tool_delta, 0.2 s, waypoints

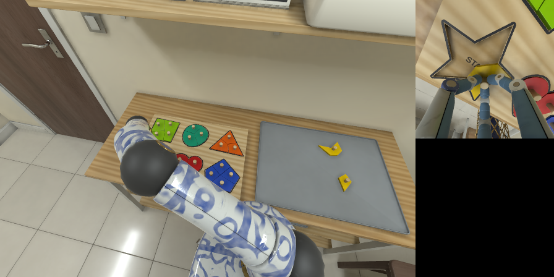R -227 731 379, 0 100 -1, 100 0 -6, 12, tips 0 -15 146, 12 7 146, -12 7 146. Base. Camera 1526, 0 82 57, 100 0 0

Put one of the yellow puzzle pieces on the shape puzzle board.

R500500500500500500507t500497500i502501500m496502500 B500500500
